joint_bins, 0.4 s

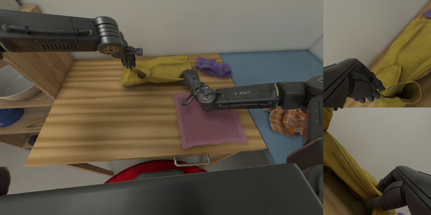R joints 79 54 -114 119 -27 -57 113, 561 -150 825, 67 15 -73, 71 16 68, 1, tips 13 30 106, 18 44 106, 3 42 107, -10 39 102, -24 43 92. L joints 113 31 -115 105 69 -57 74, 563 72 912, 0 -1 -100, -99 16 0, 0, tips 11 -54 97, 18 -36 103, 3 -35 102, -11 -38 103, -23 -40 92. Torso joints 605. Base. Head -6 57. Camera 123 -7 1265, 54 -5 -84, -10 -100 0

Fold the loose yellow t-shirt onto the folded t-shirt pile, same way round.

128 128 128 128 128 127 128 0 133 159 108 126 112 119 129 120 122 128 128 128 128 127 128 128 128 128 128 128 128 128 0 128 128 128 128 128 128 128 128 128 128 128 128 128 128 128 128 128 128 128 128 128
